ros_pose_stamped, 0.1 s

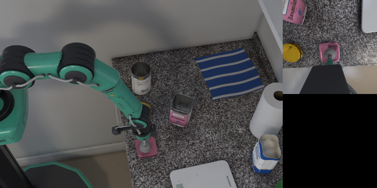R 521 -60 917, 8 5 -100, 0 -100 -5, 0. Camera 410 -731 2327, 8 54 -84, 99 -17 -1
pose: {position: {x: 0.5214, y: -0.0601, z: 0.9171}, orientation: {x: -0.999, y: -0.001, z: -0.040, w: 0.025}}
gripper: {position: 0.0000}

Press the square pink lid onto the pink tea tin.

pose: {position: {x: 0.5239, y: -0.0605, z: 0.9169}, orientation: {x: -0.999, y: -0.001, z: -0.041, w: 0.026}}
